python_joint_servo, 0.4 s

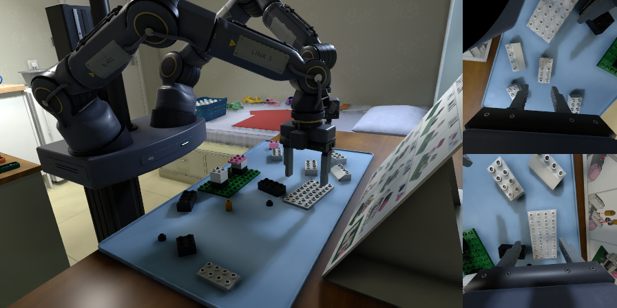R joints -14 70 16 59 -38 65 -40, 584 20 53, 0 0 -100, 99 -15 0, 78. L joints 3 49 10 82 -34 56 -44, 551 180 78, 0 0 -100, -93 -36 0, 46. Torso joints 473. Base. Camera 801 -587 346, -53 77 -34, 83 55 -7
right.servo_j([-0.246, 1.224, 0.286, 1.025, -0.663, 1.143, -0.702])
right.gripper.move(0.078)
left.servo_j([0.046, 0.853, 0.171, 1.438, -0.591, 0.970, -0.770])
left.gripper.move(0.046)
torso.move(0.473)
base.move(0.000, 0.000, 0.000)

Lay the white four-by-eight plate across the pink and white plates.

right.servo_j([-0.244, 1.244, 0.284, 0.990, -0.663, 1.148, -0.713])
